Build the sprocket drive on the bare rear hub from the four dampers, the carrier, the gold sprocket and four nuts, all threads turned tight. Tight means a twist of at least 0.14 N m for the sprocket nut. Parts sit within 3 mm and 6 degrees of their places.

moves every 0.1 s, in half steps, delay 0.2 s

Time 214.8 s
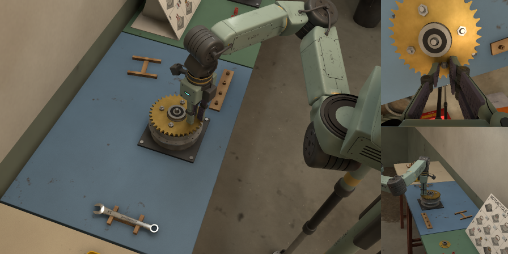C552 R521700415500600500548500588019e597653463

R499500496501564499500
R499500496500608500500
R499500496500618500500
R497500497500614500500e504472490
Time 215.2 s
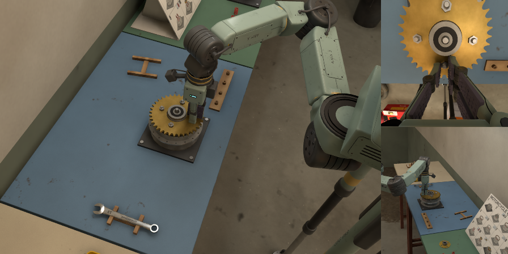C552 R521700415500600500549499587013e599646461

R497500497500594500510e499490496
R500500500500516500506
R503500500500438500500
R504500501500394500500
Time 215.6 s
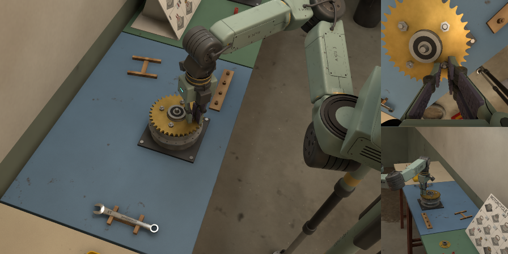C552 R521700415500600500594500534014e599643460

R504500504500388500500e490554516
R501500504500394500500
R501500504500414500500
R500500503500448500500
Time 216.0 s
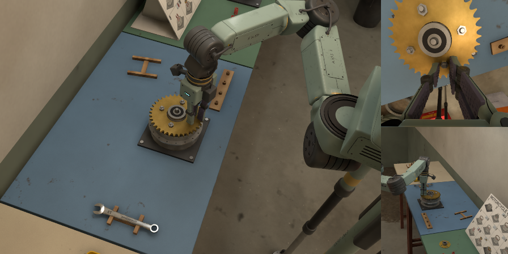C552 R522700415500600500548500588019e597653463

hold
hold
hold
R500502497500538500490
